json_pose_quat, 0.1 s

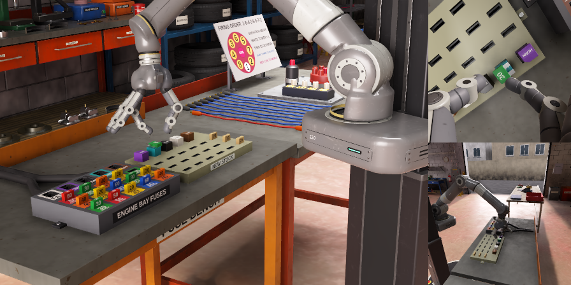R 272 -550 75, 6 19 -98, 95 -31 0, 29, tips 0 -33 175, 30 120 161, 0 19 175, -30 122 159. Base. Camera 1146 989 563, -55 -79 -29, -82 58 -2
{"arm": {"position": [0.272, -0.550, 0.075], "rotation": [0.061, -0.806, -0.583, -0.083], "gripper": 0.029, "thumb": [0.000, -0.033, 0.175], "index": [0.030, 0.120, 0.161], "middle": [0.000, 0.019, 0.175], "ring": [-0.030, 0.122, 0.159]}, "base": [0.000, 0.000, 0.000]}

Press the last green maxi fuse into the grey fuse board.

{"arm": {"position": [0.271, -0.551, 0.075], "rotation": [0.060, -0.850, -0.515, -0.095], "gripper": 0.013, "thumb": [0.000, -0.027, 0.174], "index": [0.030, 0.123, 0.158], "middle": [0.000, 0.019, 0.174]}}
